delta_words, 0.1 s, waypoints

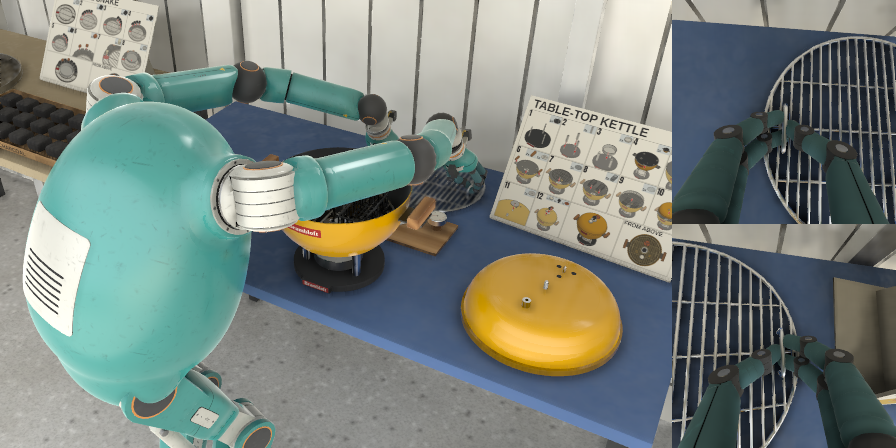R 334 957 1545, 43 84 32, 83 -24 -50, 0, tips 0 -10 145, 12 7 146, -12 0 145. L 140 959 1660, 26 87 42, 86 -1 -50, 0, tips 0 8 145, 12 -7 147, -12 -1 144. Base. Camera 987, 0 57 82, 100 1 0

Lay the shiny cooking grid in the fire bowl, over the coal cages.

R left 1 up 9 near 1 tipaway 0t500511495i500490496m500496498 L left 1 up 9 near 1 tipaway 0t500490494i500511495m500503499 B500500500
